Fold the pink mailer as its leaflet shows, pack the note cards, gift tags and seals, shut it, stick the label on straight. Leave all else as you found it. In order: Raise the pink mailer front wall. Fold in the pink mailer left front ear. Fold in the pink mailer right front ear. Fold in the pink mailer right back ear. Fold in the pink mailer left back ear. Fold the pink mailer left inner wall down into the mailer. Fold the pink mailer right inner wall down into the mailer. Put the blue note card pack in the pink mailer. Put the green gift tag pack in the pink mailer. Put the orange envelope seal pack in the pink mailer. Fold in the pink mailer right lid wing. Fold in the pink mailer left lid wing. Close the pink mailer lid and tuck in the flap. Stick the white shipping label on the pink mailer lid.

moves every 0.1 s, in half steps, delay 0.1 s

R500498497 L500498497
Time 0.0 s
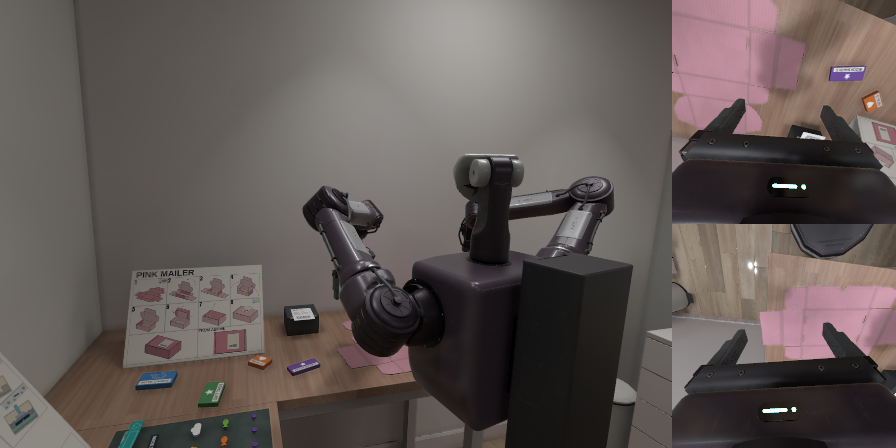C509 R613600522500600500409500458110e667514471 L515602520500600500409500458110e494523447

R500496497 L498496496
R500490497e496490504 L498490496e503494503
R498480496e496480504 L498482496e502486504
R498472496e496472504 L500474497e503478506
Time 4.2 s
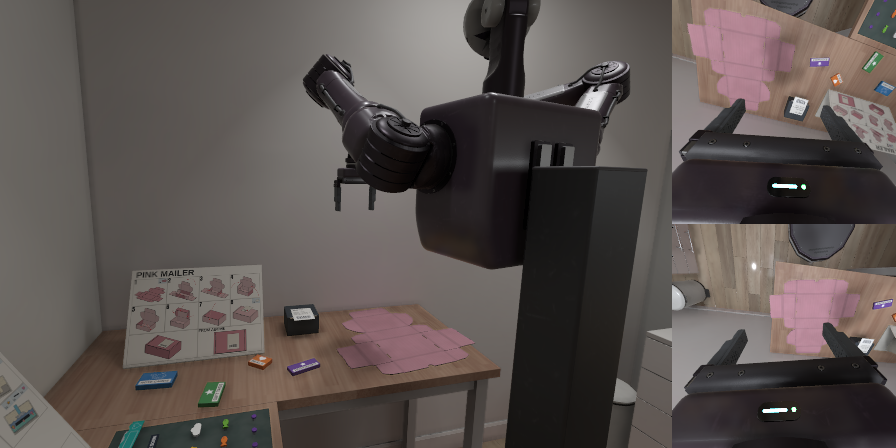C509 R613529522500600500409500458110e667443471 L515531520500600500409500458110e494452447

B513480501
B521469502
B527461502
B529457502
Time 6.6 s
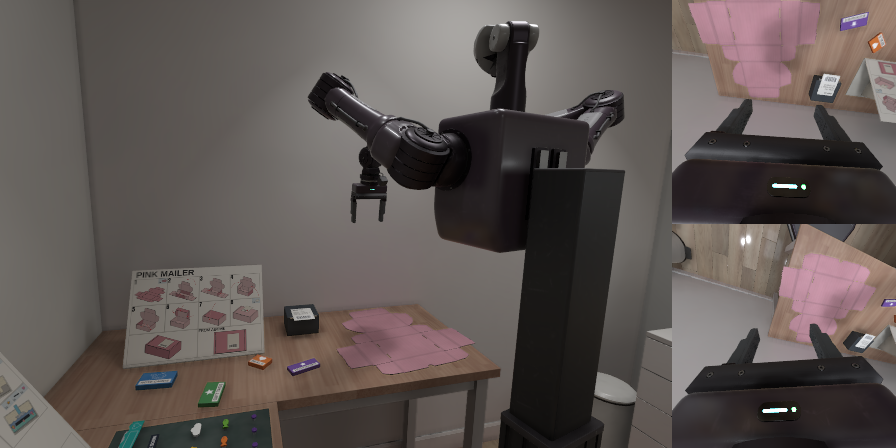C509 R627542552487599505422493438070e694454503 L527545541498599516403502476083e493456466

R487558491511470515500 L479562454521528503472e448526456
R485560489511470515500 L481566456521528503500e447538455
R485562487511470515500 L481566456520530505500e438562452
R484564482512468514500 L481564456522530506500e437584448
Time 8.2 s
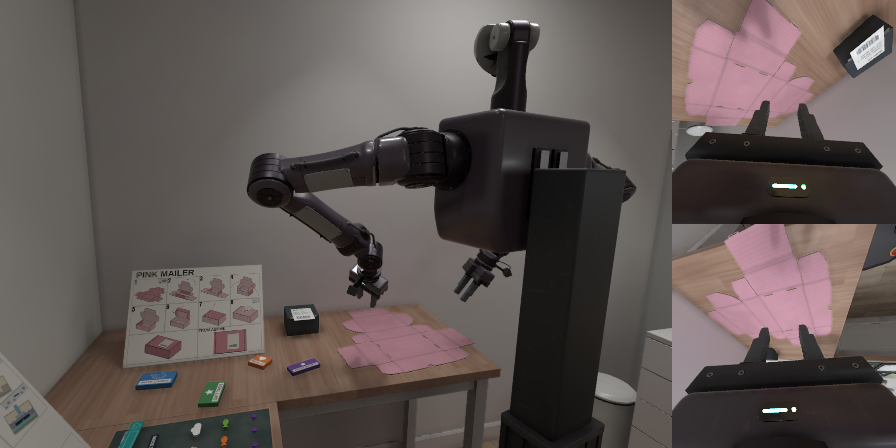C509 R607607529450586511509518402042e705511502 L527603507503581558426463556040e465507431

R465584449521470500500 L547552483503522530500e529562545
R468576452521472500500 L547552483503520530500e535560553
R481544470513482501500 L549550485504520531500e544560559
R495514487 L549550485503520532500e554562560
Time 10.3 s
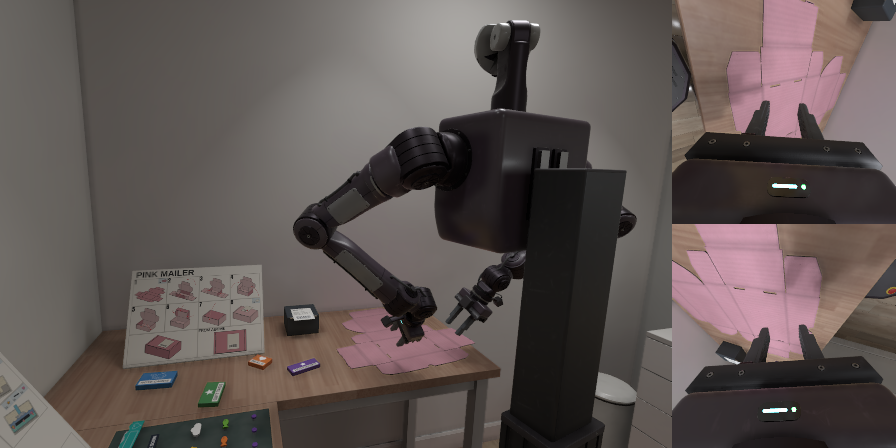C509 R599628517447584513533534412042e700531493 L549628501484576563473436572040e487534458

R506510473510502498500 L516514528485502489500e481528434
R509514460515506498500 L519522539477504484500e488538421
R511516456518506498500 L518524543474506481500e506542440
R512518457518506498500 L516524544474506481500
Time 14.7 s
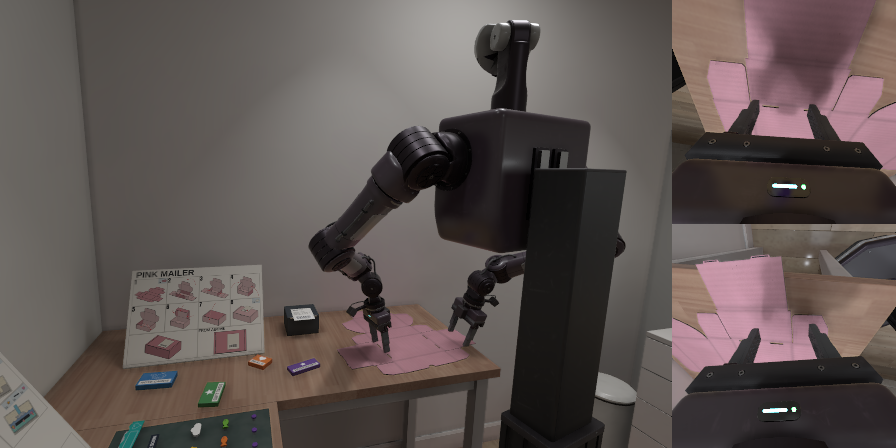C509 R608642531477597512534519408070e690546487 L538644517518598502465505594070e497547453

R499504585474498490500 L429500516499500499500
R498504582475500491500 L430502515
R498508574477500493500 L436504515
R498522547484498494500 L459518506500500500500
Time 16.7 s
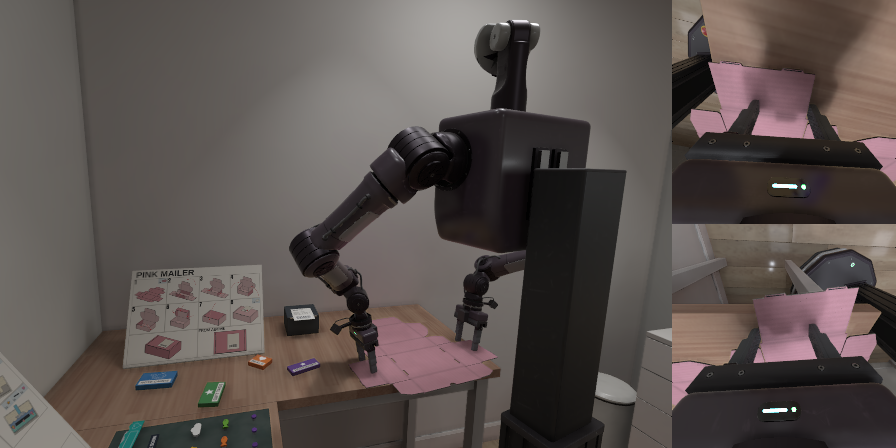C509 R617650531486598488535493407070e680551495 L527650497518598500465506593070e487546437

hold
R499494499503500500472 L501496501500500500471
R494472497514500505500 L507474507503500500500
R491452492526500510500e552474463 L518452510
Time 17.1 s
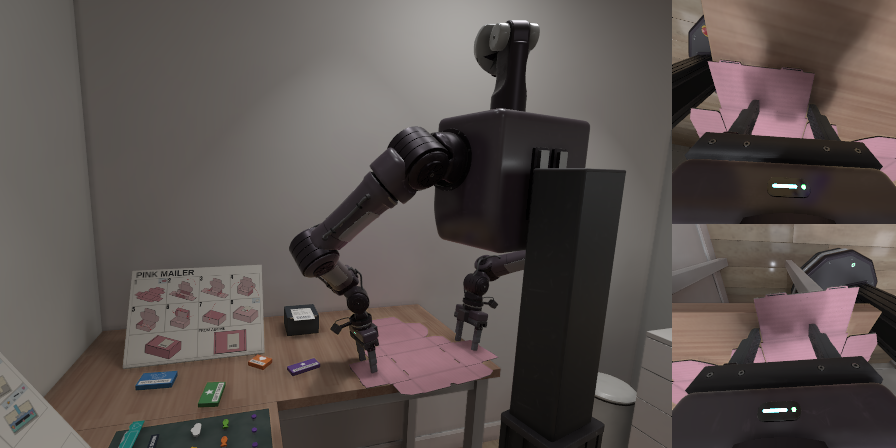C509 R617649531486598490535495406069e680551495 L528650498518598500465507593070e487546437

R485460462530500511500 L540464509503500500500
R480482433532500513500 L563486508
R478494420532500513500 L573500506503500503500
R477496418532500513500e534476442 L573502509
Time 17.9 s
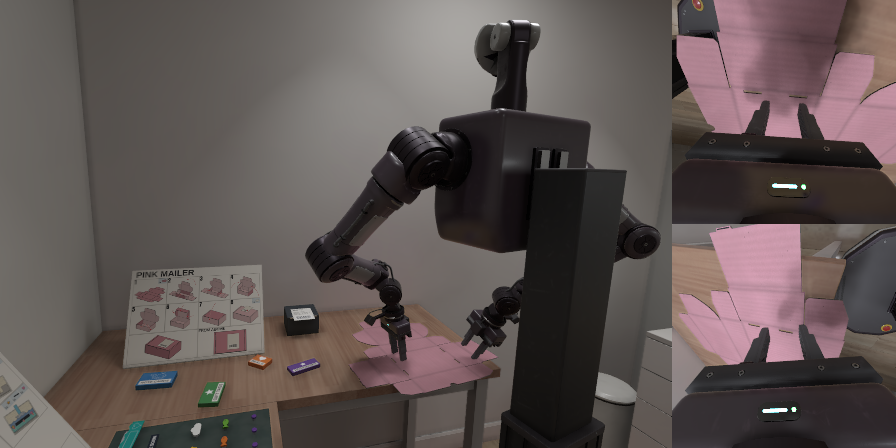C509 R608641503468588534531544416042e698541471 L554645502517598504465502594040e496551444

R480494417533500511500 L571504508
R480498420533502511500 L567506507501500501500
R483514436527502509500 L547512505
R486534453519500506500 L526522502503500500500
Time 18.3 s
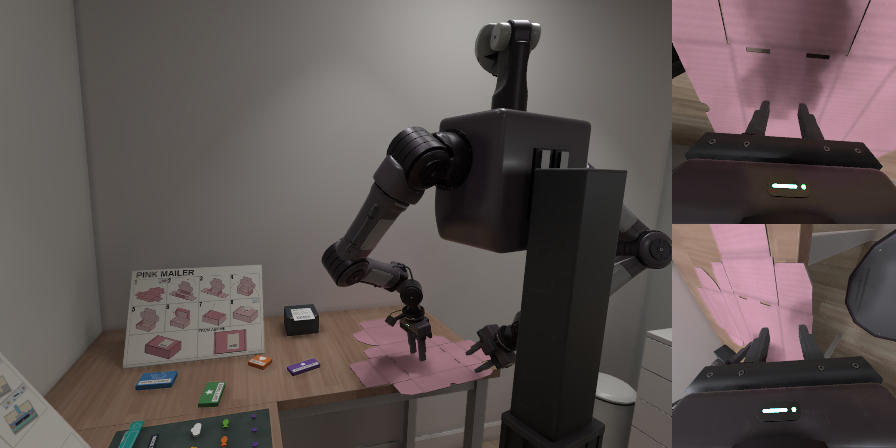C509 R604642484461574555526566430042e691547453 L570646504516599505465501594040e507555449

R490552475 L508526500
R497556492 L500522500
R501536499500500500500 L500512500
hold
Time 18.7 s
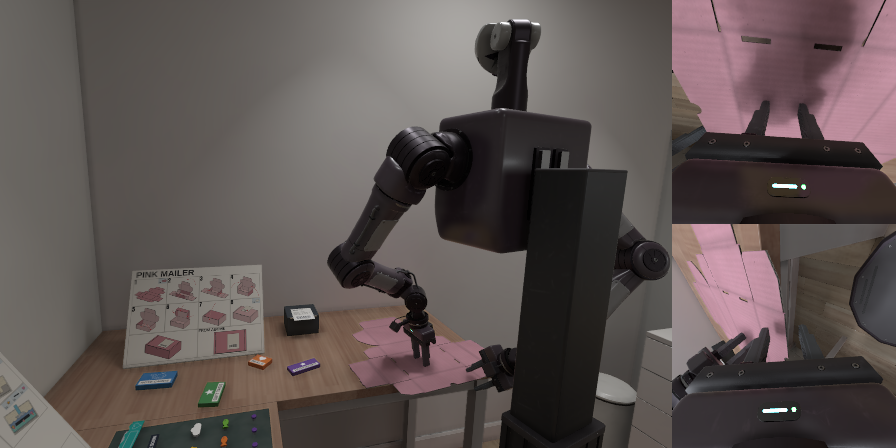C509 R603652481460571558525569433042e684551450 L571650505516598506465500594040e508556450

R501502499
hold
R497500503
R491502522 L501508499
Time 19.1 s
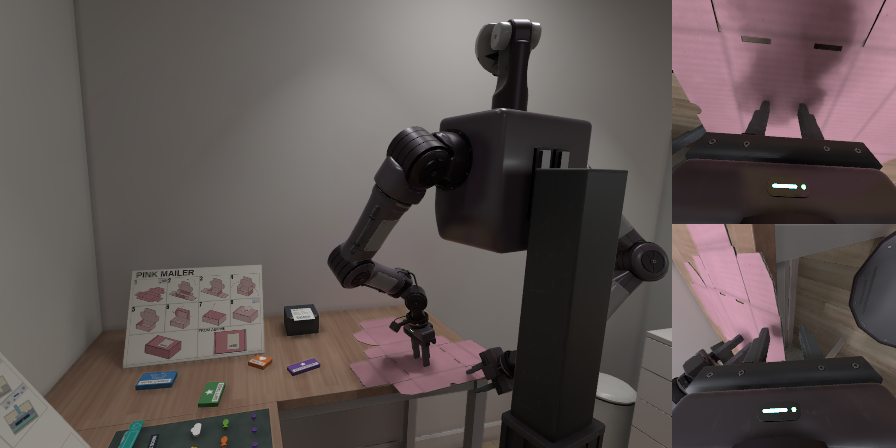C509 R603652481460571558525569433042e684552450 L571650505516599506465500594040e509556450

R486504539 L501510499
R490500532
R496490513
R499476504
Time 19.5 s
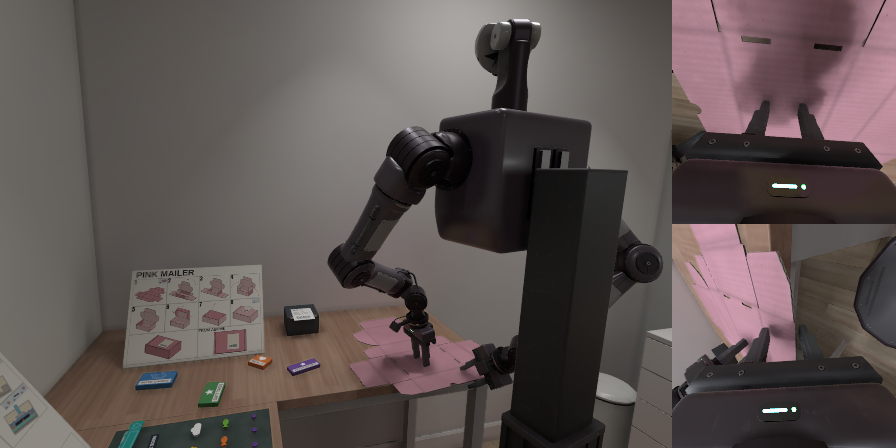C509 R600653487460571558525569433042e683553453 L571650505516599506465500594040e509556450

R499464504
R498460509
R498464509
R497478506
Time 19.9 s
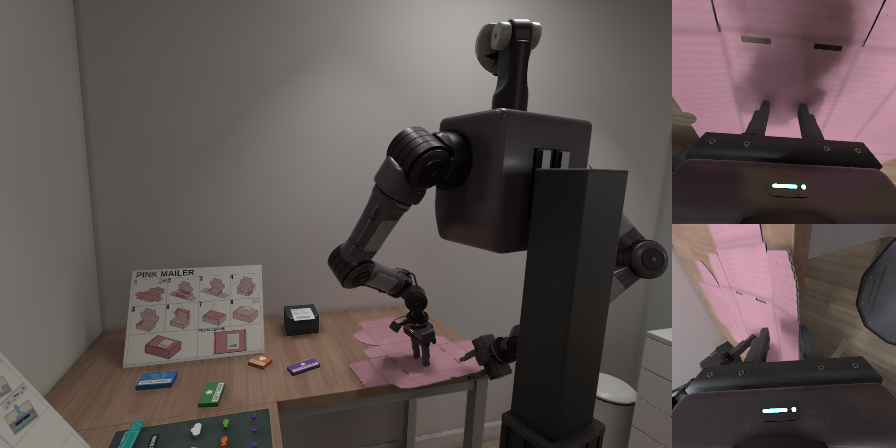C509 R600646489460571558525569432042e686550453 L571650505516599506465500594040e509556450

R499492501
R500496500
R500496500500500500460
R500498500500500500460
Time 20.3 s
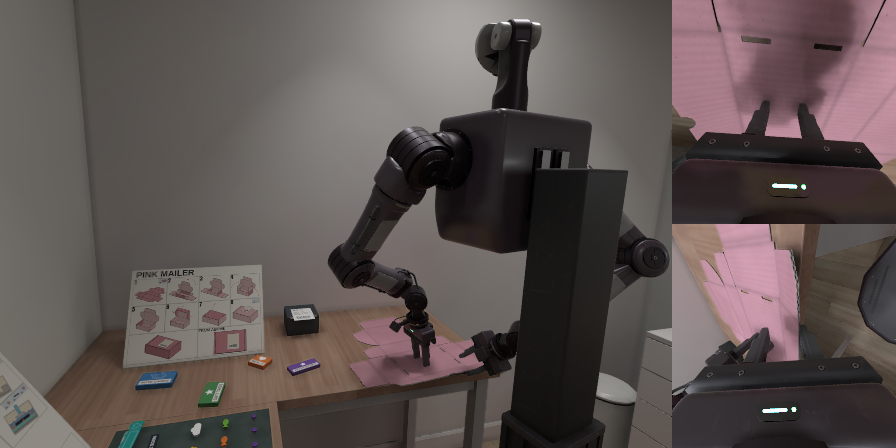C509 R600644489460571558525569433042e687550454 L571650505516599506465500594040e509556450

R500498500500500500460
hold
R499498504500500500472
hold
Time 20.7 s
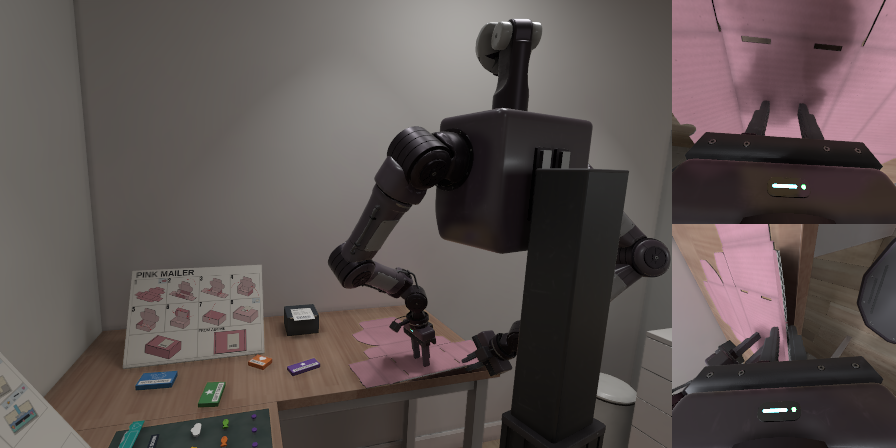C509 R600644489460571558525569432006e687550454 L571650505516599506465500594040e509556450

hold
hold
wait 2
R499500504484500494500
R498494509470500489500
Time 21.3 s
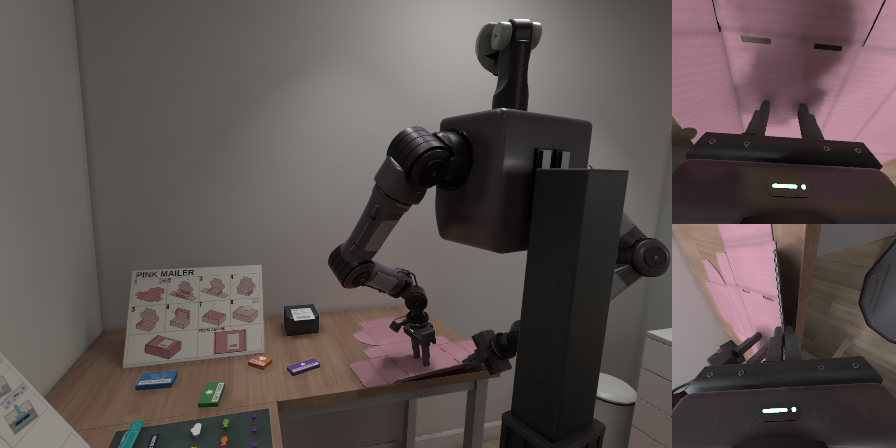C509 R600643489460571557525569432002e687550454 L571650505516599506465500594040e509556450

R496494510464500486500
R496496510464500486500
R495496512464500486500
R493498510465500488500
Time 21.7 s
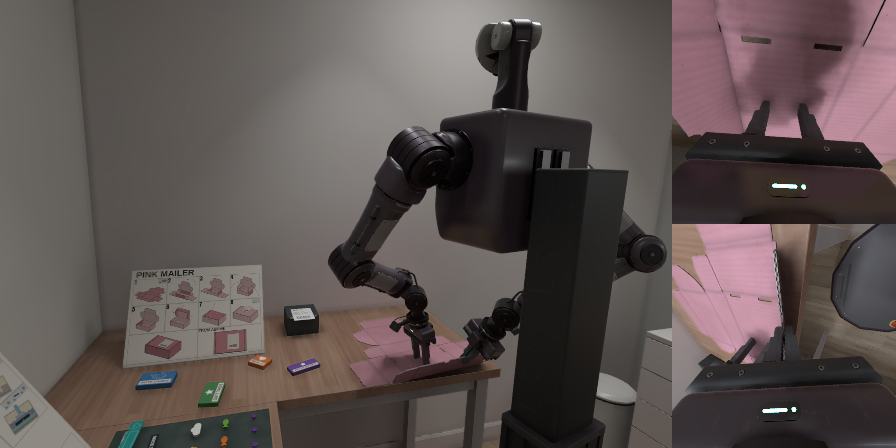C509 R599641492469589533532542415002e691548461 L571650505516599506465500594040e509556450

R493500510465500488500
R493500510465500488500 L497504497
R492502512465500488500e444538446 L481474491505500488500
R493502510468500487500e414548422 L464438483509500478500
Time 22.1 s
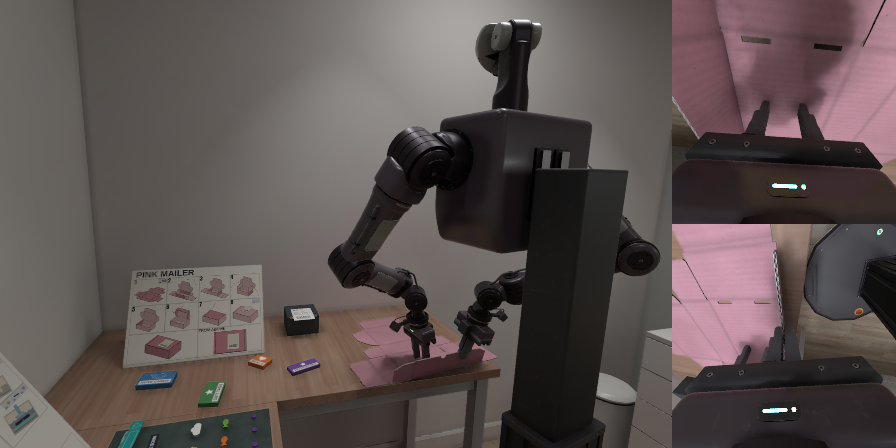C509 R598640495479597507535514407002e685552457 L570648504519598507465500594040e505555448

R497504503483500492500 L451418474510500474500
L447422466510500471500
L445444453510500471500
L443468441510500474500
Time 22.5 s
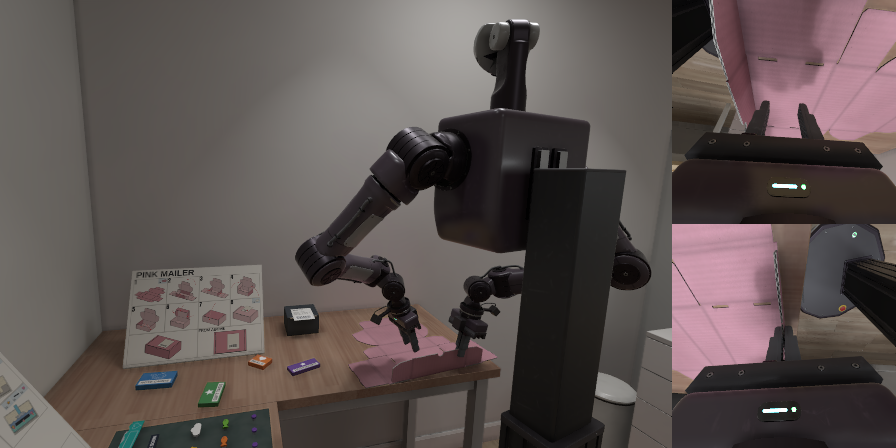C509 R597640496482598500535506406002e678556452 L558633497538591515465500593040e487547430

L438482431510500474500
L440492429510502474500
L454514437509502473500
L472536453510500471500e491482465
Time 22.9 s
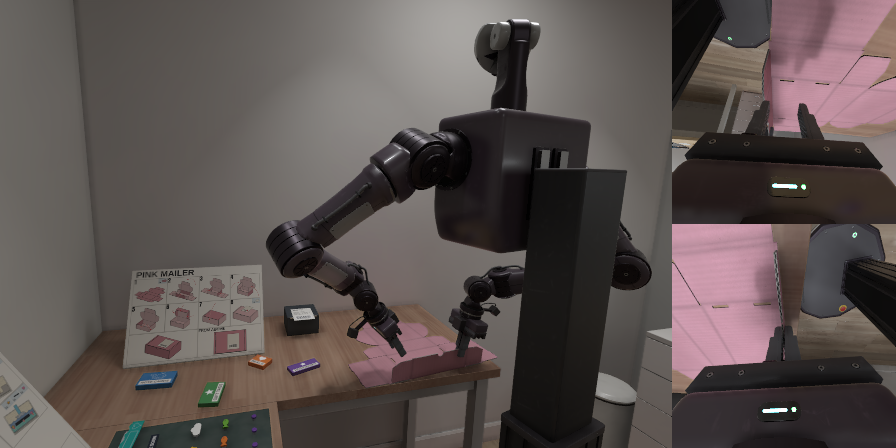C509 R597640496482598500535507406002e678556452 L547631484553582520465500594040e479539415

L492552482509500475500
L503556511508500483500
L506536532504500490500
L499510543
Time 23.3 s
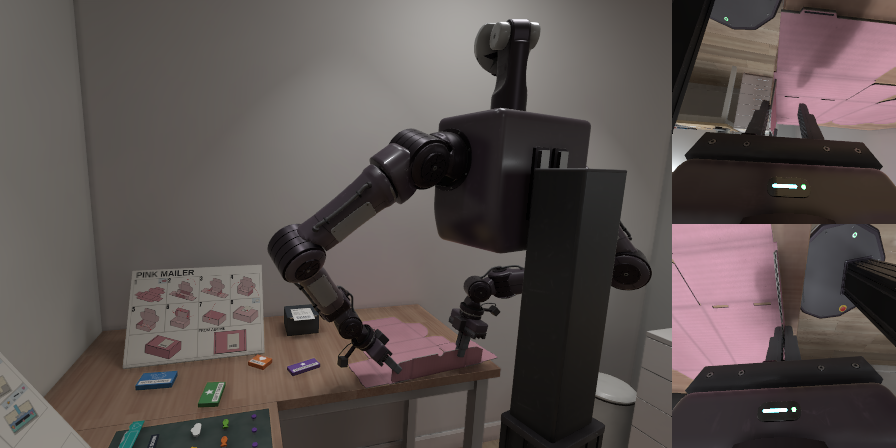C509 R597640496482598500535506406002e678556452 L545642482566571525465500594040e480540412

L502496548
L511496548
L523496543
R503504497497498500500 L533498538
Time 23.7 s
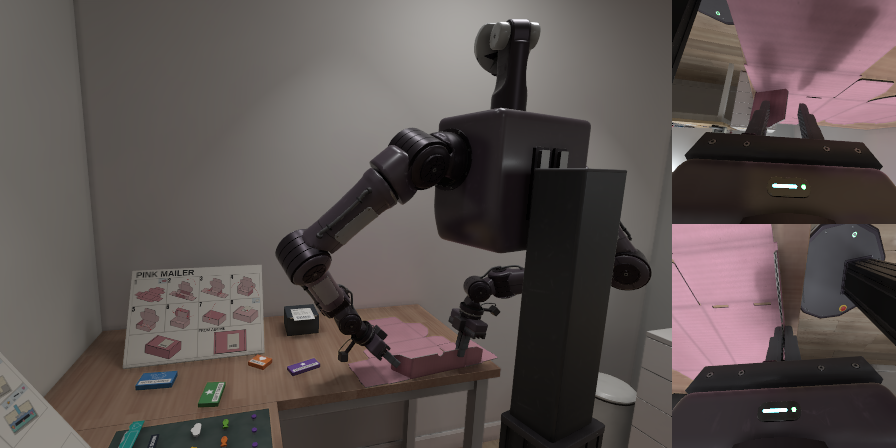C509 R597640496482598500534506406002e678556452 L547642493566571525465500594040e483545421

L544498526
L549498515
L550500502
L551500492
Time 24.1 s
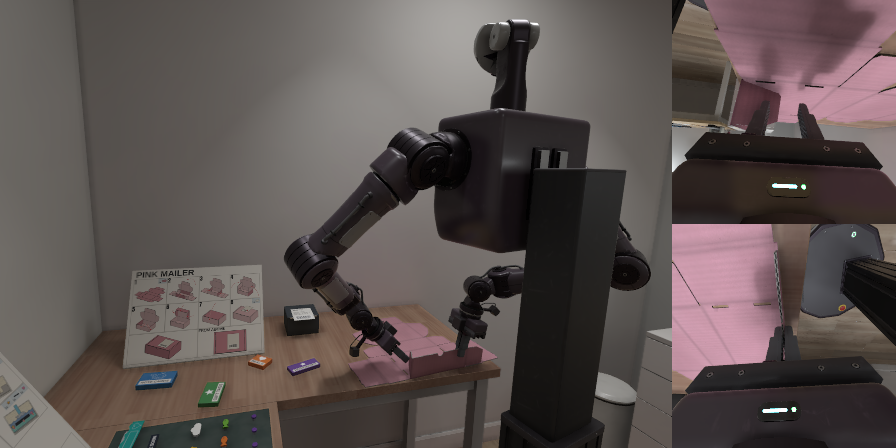C509 R597640496482598499534506406002e678556451 L555642498566571524465500594040e486547424

L549500479
L541502472
L523502480
hold
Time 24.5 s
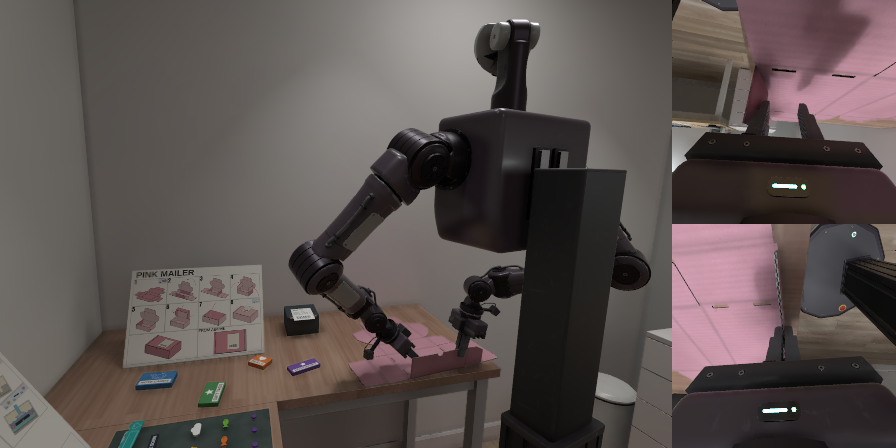C509 R597640496482598500535506407002e678556451 L564642494566571525465500594040e489550423

hold
hold
L495468506495500514500
L486436509490500529490
L486430498489500536500
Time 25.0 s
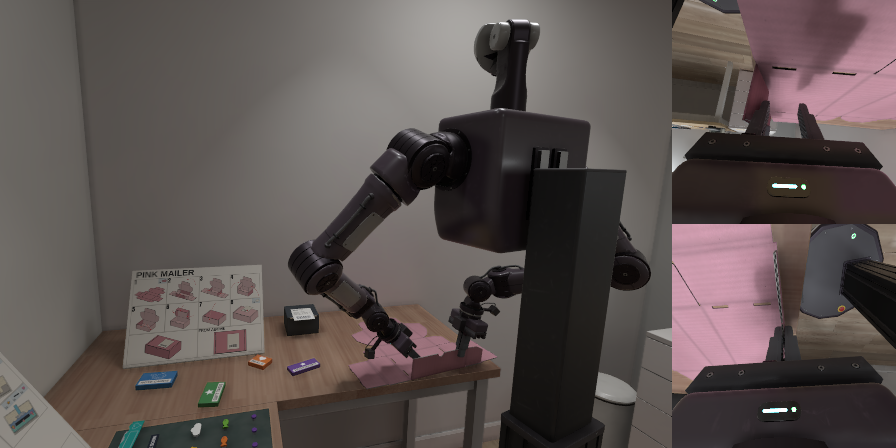C509 R597640496482598499536506407002e678556451 L564640494563574523465500594040e488549422

L493444478489500536500
L506466454492500536500
L515490438492498536500
L516520452492498536500
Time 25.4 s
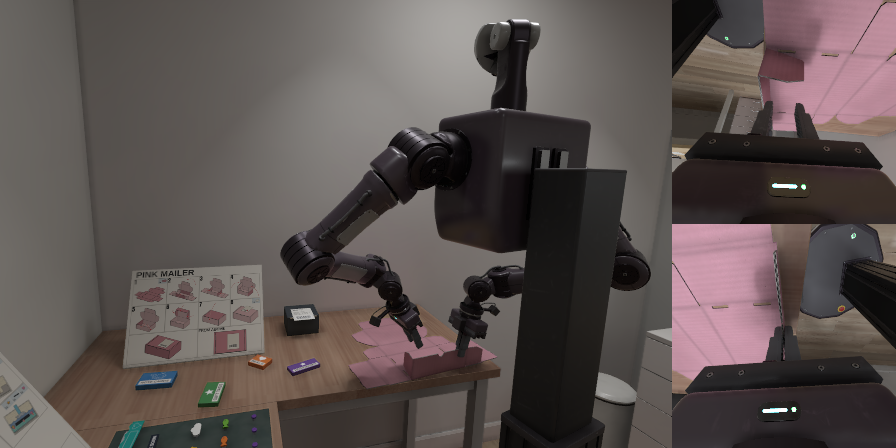C509 R597640496482598499536506407002e677556451 L563627488538591517465497594030e485546424

L509544478492500533494e536530538
L503550494494500524500e531524534
L500546500496500513500e521516519
L500544500497500506500
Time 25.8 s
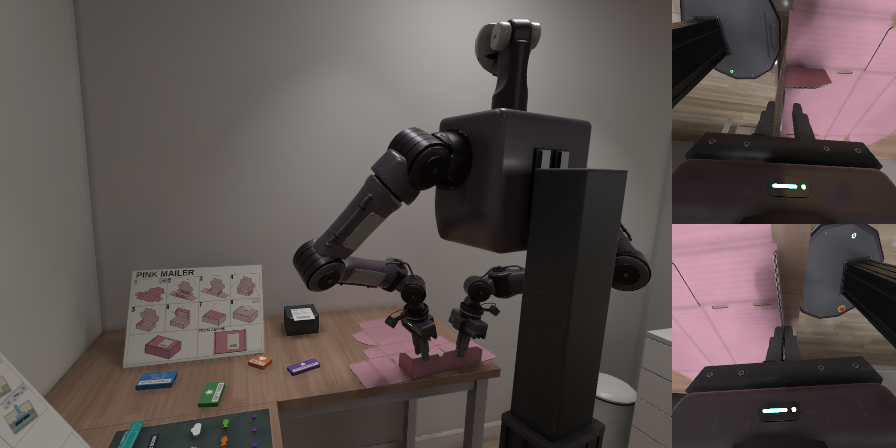C509 R597640496482598499536506407002e677556451 L565635483519597513465495594024e491551429

L500540500499500504500
L499524499499498504500
L501506499
L501498499500500500500
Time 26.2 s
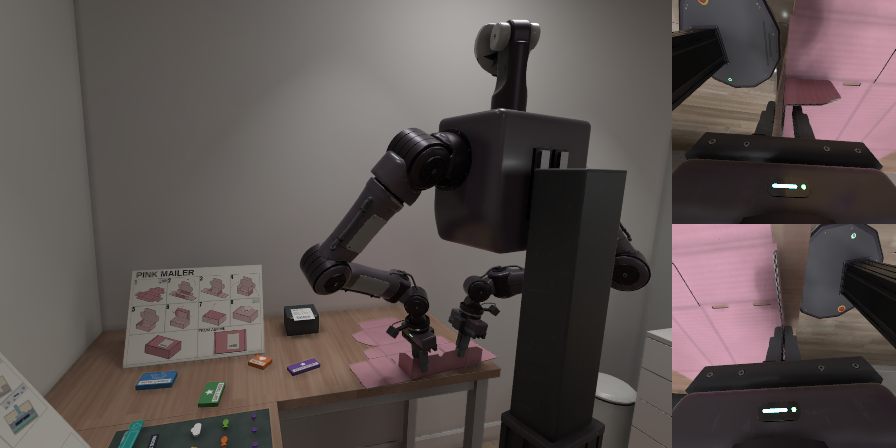C509 R597640496482598499536506407002e677556451 L565643483514598511465495593024e494553431

L501498499500500500476
L499500499
hold
hold
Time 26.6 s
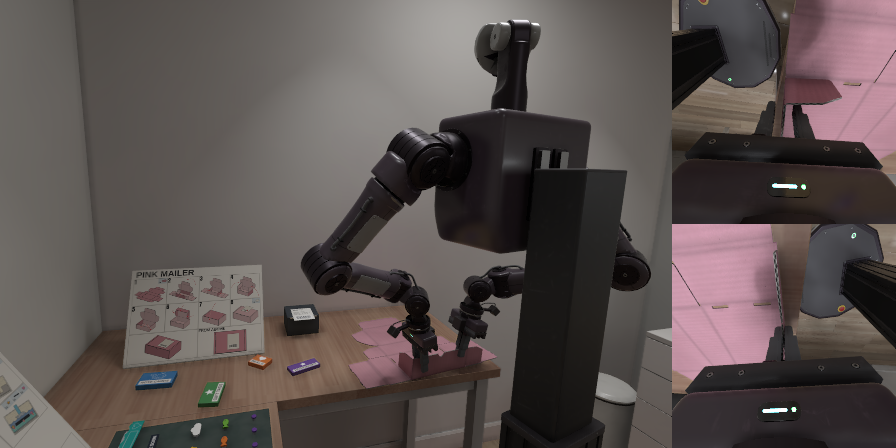C509 R597640496482598499535506407002e677556451 L565643483514598511465495593023e494553431

hold
hold
R503504497500500500538
hold
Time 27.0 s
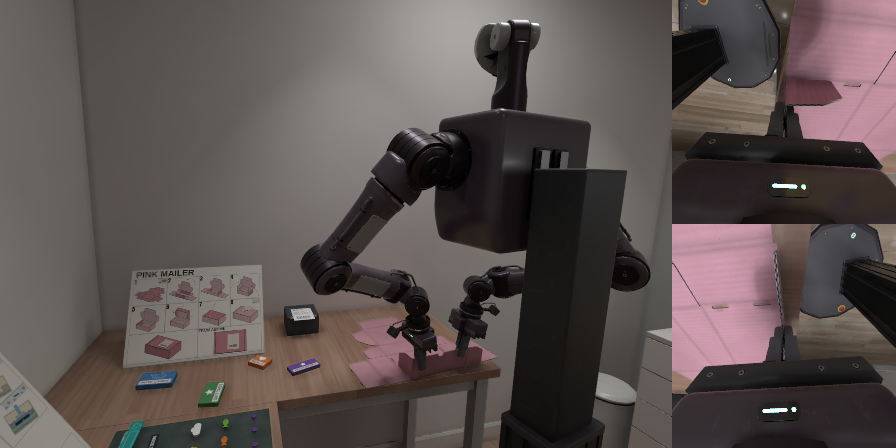C509 R597640496482598499535506407002e677556451 L565643483514598511465495593002e494553431

hold
hold
hold
hold
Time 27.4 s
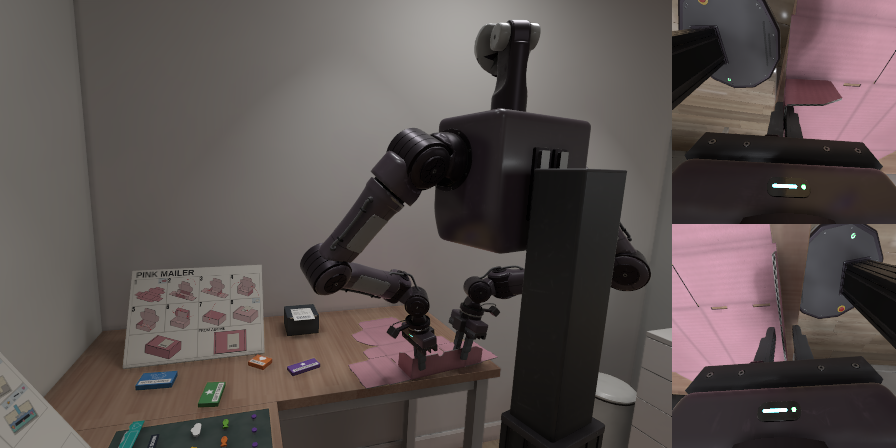C509 R598640496482598499535506407038e678556451 L565643483514598511465494593002e494553431

R503500500497500503500
R515504508492500515500
R528506514489500527500
R535506515486498533500
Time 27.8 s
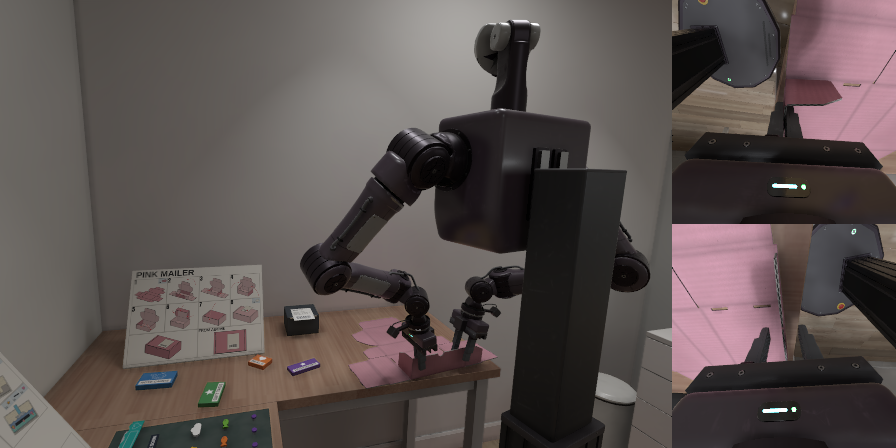C509 R599641497477597497535505406040e676556449 L565643483514598511465494593002e494553431

R536504517483498533500
R535504518483500533500
R533504517483500533500
R533502517483498533500 L501500499
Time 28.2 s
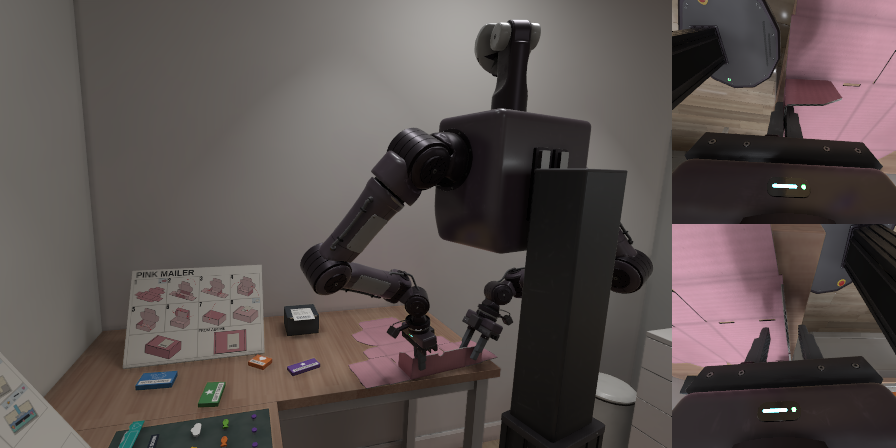C509 R606642501454587485534503406040e676557450 L565643483514598511465494593002e494553431

R531500523485498532500e526498567
R517498535490500523500e526494575
R499498545495500514500e512498570
R478498542e494506554
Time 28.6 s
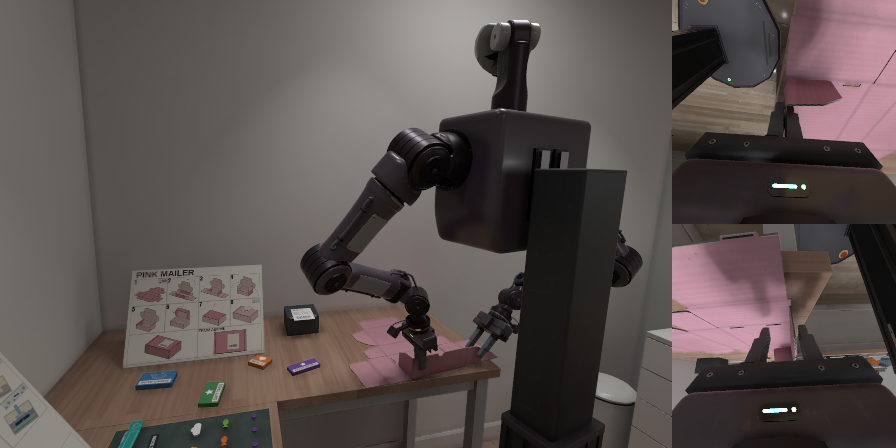C509 R612642506436573476535500406040e680556463 L565643483514598511464494593002e494553431

R465496536500500500500e481512539 L498500496500502500500
R454496524 L498500496
R447496511
R446498497
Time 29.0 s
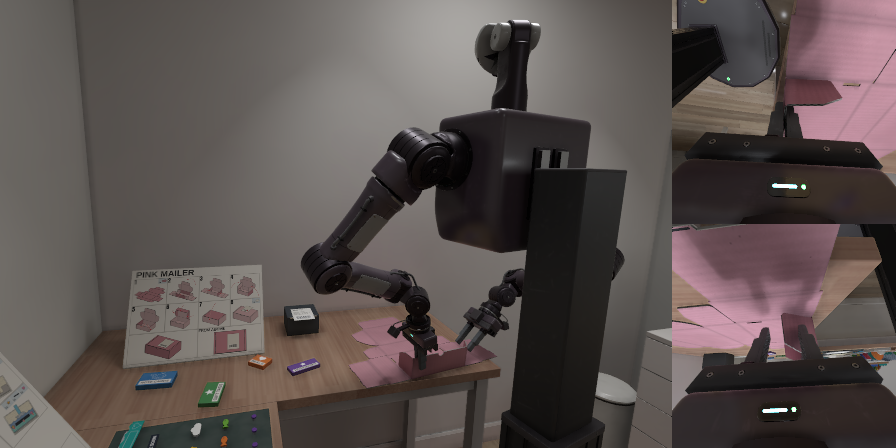C509 R606642515434571475535500406040e677558472 L565643484514598512464494593002e494553431

R450498484
R456500468
R463500461
R474500452
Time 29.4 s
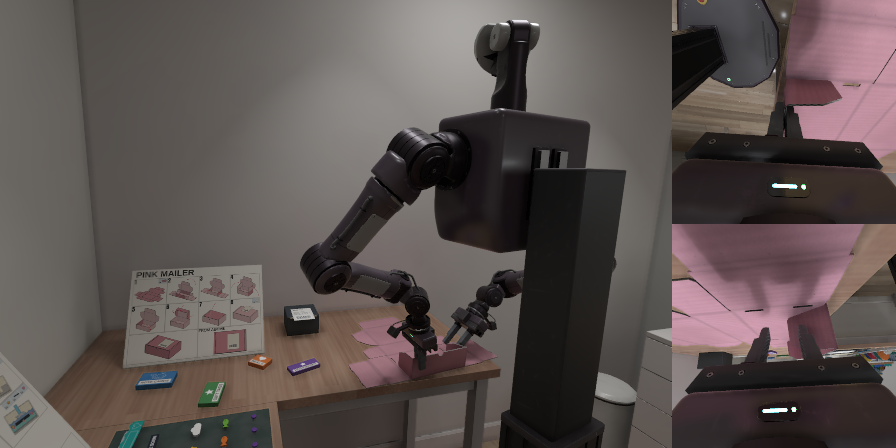C509 R594642511434571475535500406040e673561469 L565643484514598512465494593002e494553431

R485500451
R494500468
hold
hold
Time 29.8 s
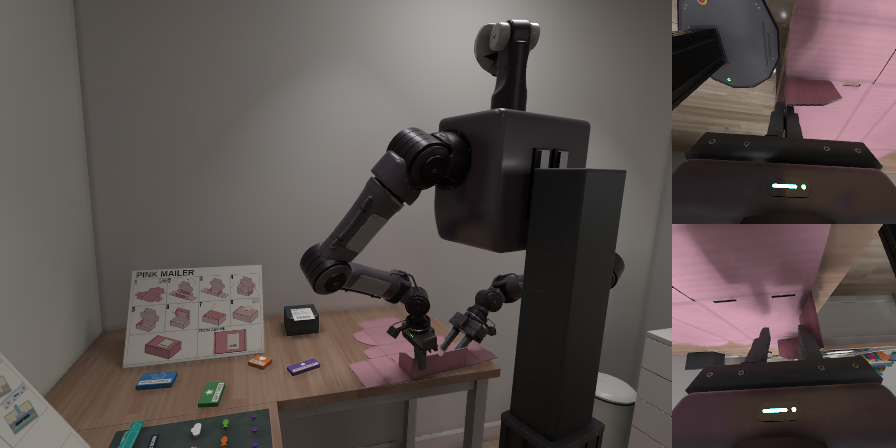C509 R591642503434571475535500406040e673561465 L565643483514598512465494594002e494553431

R500500497
hold
hold
R502480507489510498500
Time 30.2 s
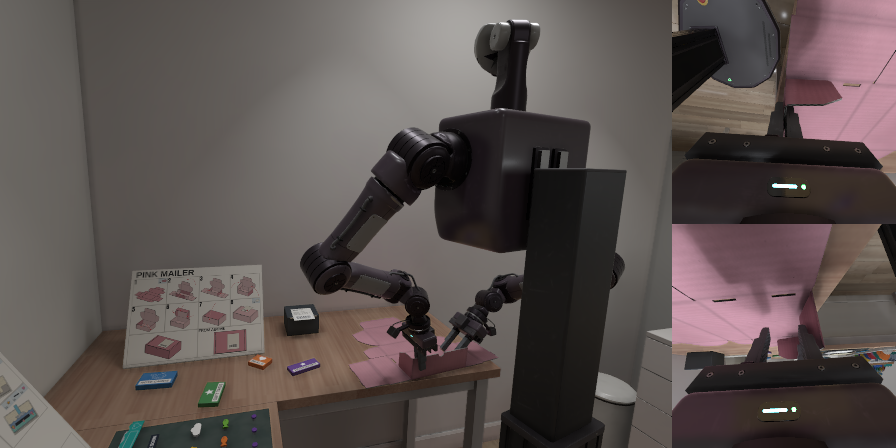C509 R591642503434571475535500406040e673561465 L565643483514598511465494594002e494553431

R502462518478522494500
R501456525475526491500
R503458527473524491510e510498525
R506464529474524493500e523490543
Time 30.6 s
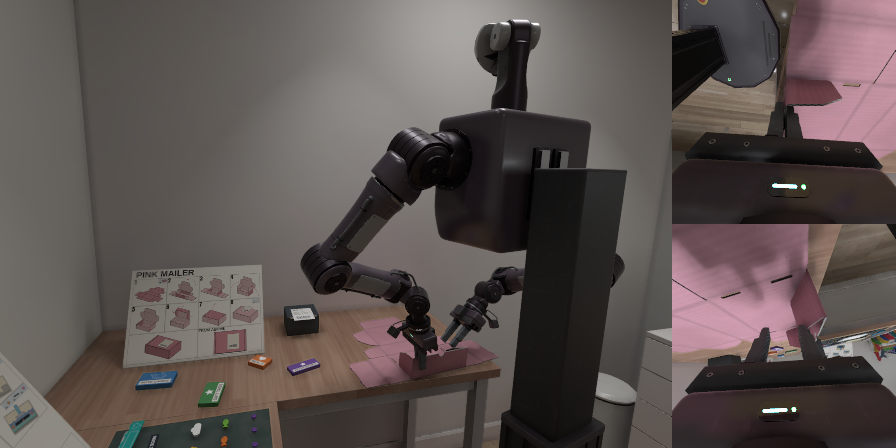C509 R591634507433570474520483403040e673561465 L565643483514598511465494593002e494553431

R512470532474524493500e528484547
R516476536474526493500e526480548
R519484539474526493500e522480550
R522488541474524493500e515484546
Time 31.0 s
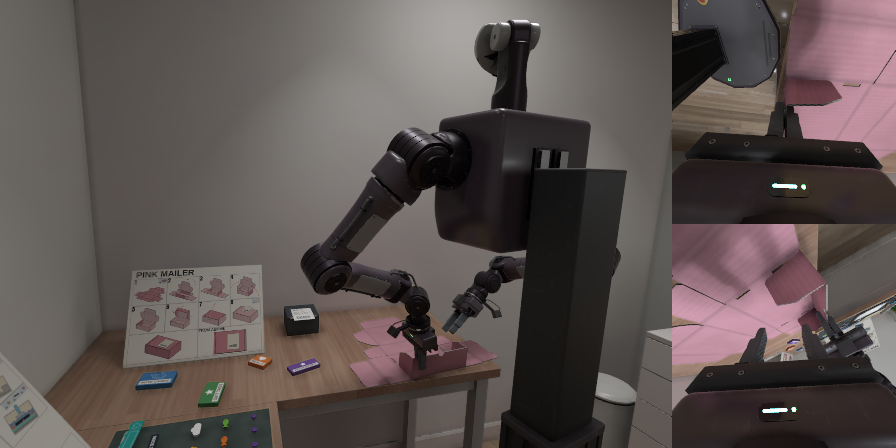C509 R595628517432569473497461408050e680556477 L565643484514598511465494594002e494553431

R523488540474524493500e514484547
R523488543474526493500e515480549
R523492543473526491500e509482543
R522494541474524493500e505482542
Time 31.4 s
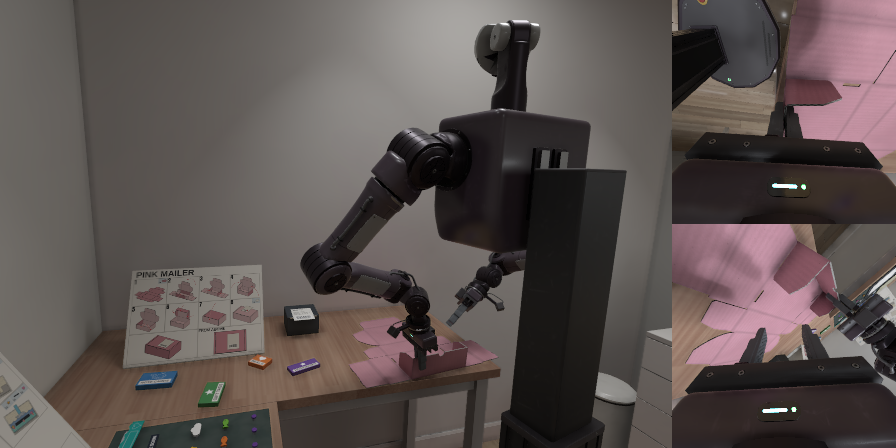C509 R599626525431567473480446418050e683553485 L565643484514598511465494594002e494553431

R519496539475524491500e506480544
R517500537475524491500e504478544
R514506535474524493500e498482541
R513514533474524493500e486494533 L496498496501500493500
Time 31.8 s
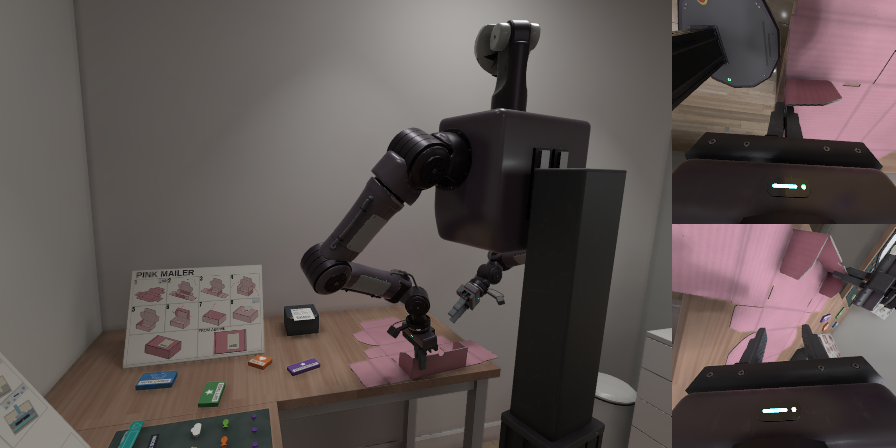C509 R604626534430566472462433436050e684549494 L565643484514598511465494594002e494553431

R511522529475524491500e479500532 L494496495505500486500
R505530524475524491500e473502532 L494496495506500481500
R503536524475526491500e465508530 L494496495506500481500
R501540523474526493500 L494496495506498481500
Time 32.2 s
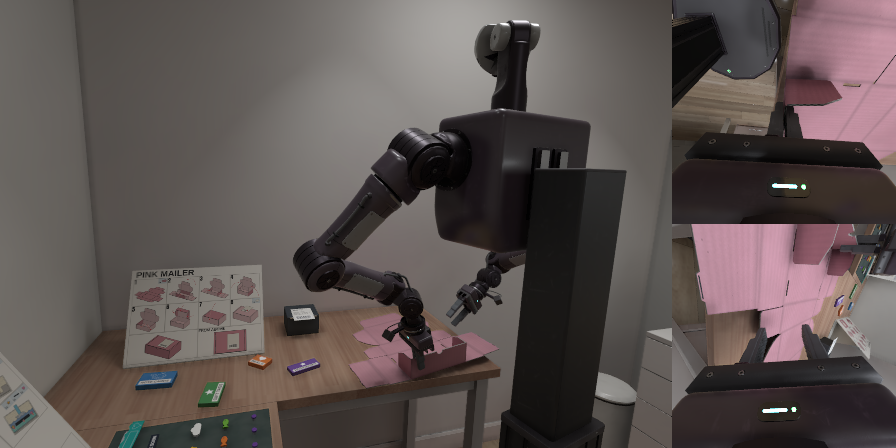C509 R606632541429565472448425459050e680548502 L564642483524596515465494593002e490550428

R497540519475522491500 L496496496505498483500
R480526504486514495500 L497496497
R464510489
R458502481
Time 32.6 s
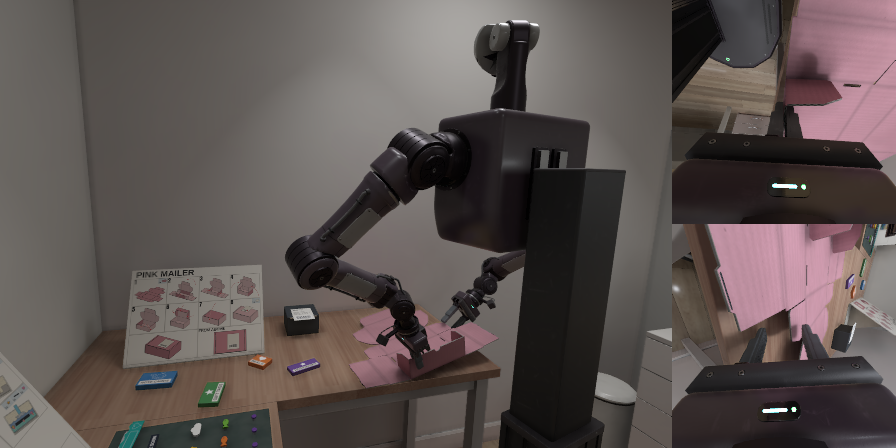C509 R603640544428564473440423478050e671551506 L563641483532593518464495593002e486548423

R458500481
R473500489 L501504499499500504500
R487498494500500497500 L504506498495500512500
R481490491504500490500 L506506500492500515500
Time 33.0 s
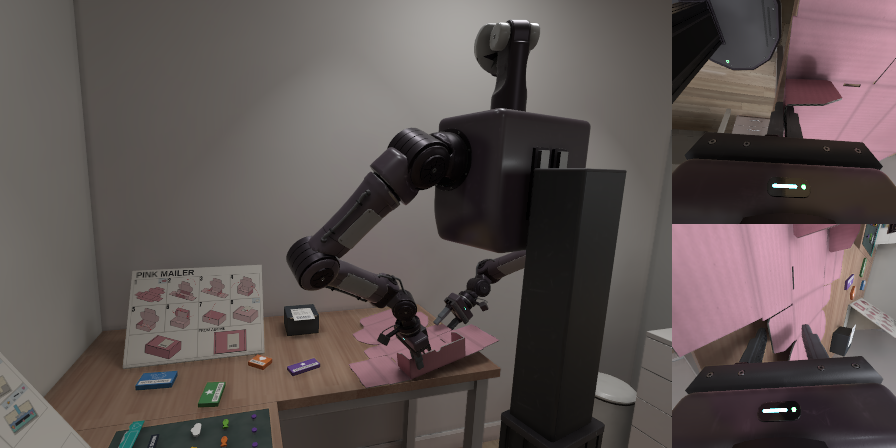C509 R596640541428564473440423478050e669553504 L563642483529594517464494593002e487548424

R468484485507500480500 L506504500492500515500
R462484482511500473500e503510479 L506504500495500514500
R464488483511500470500e494510486 L506504500495500514500
R465492485513500468500
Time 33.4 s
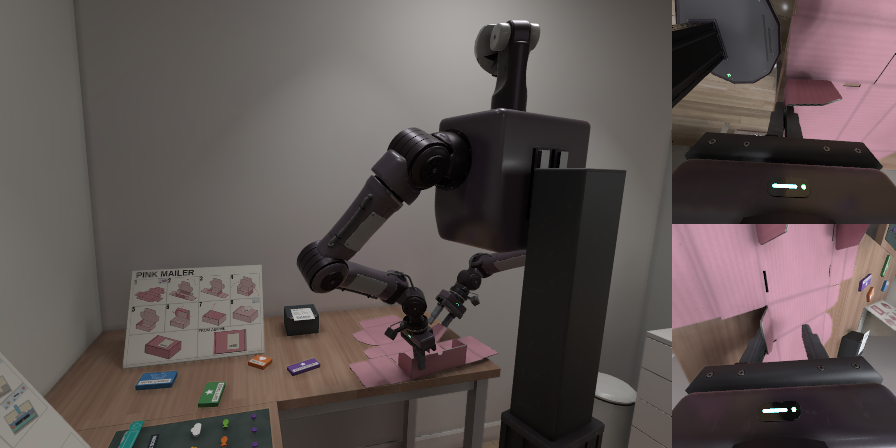C509 R590638539440577477428436473050e671554500 L565643483517598512464494593002e492552429

R467498486513500468500
R467504486511500470500 L501500499499502501500
R465510485511500470500
R468514487513500468500
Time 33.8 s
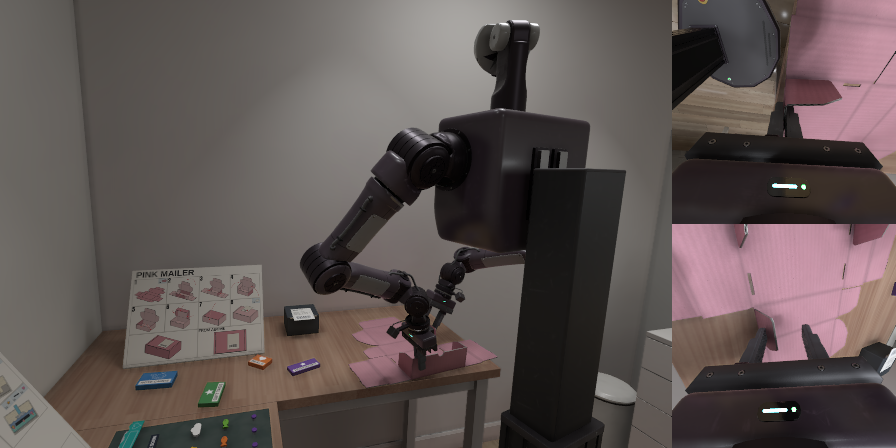C509 R581639536463592486414461468050e665557501 L565643484514598511464494593002e494553431

R471518487513500468500
R474524487511500470500
R475530488511500470500
R481536491511500470500
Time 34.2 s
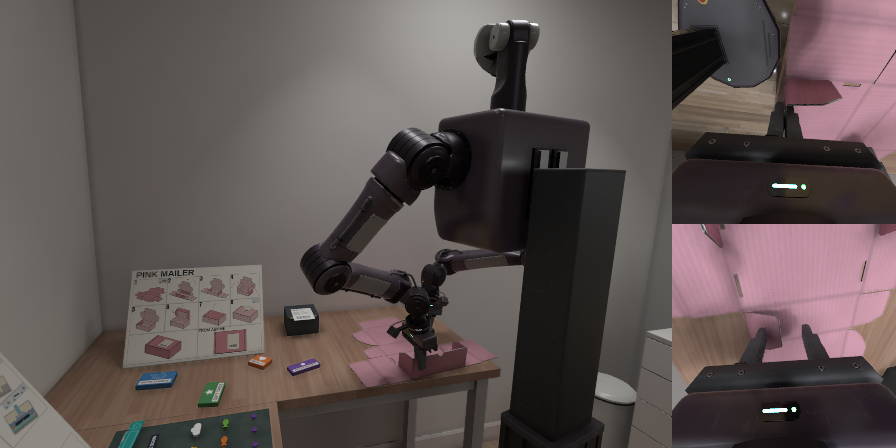C509 R576643534484598494408483466050e655559503 L565643484514598511465494593002e494553431

R485538492510500471500
R491524495506500484500
R501506499500500494522
R522498512487500496500
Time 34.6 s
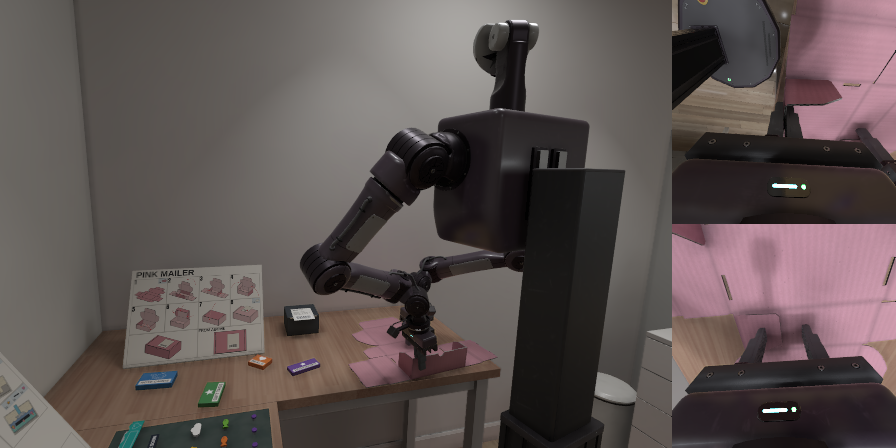C509 R573649533501600499406501465050e643560504 L565643483514598511465494593002e494553431

R544492526475500491500
R550486531468500490500
R550486531468500490500
R544486526471500490487
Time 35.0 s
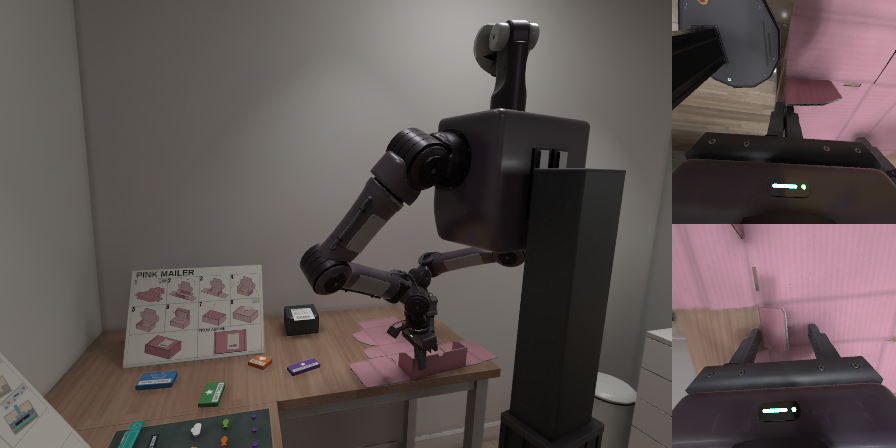C509 R581648539507598481406500465072e637557509 L565643483514598511465495593002e494553431

R538486521475500491500
R523488510486500495500
hold
hold
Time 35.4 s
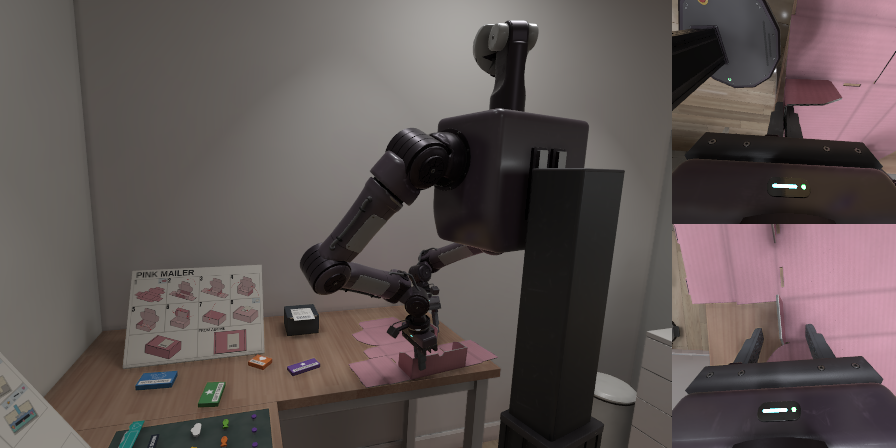C509 R588645543512594467406500465056e628550517 L565643484514598511465495593002e494553431

R503498497500500500460
R501500499500500500460
R500498500500500500460
hold
